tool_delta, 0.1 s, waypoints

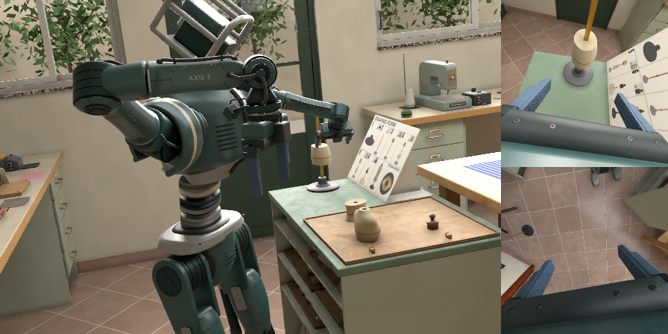R 6 297 1094, 0 100 0, 47 0 88, 110. L 264 482 2240, -8 65 76, 99 0 11, 110. Base. Camera 714, -3 24 97, 99 11 0

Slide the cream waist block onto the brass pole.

R500499500 L439502471471509518500 B500500500
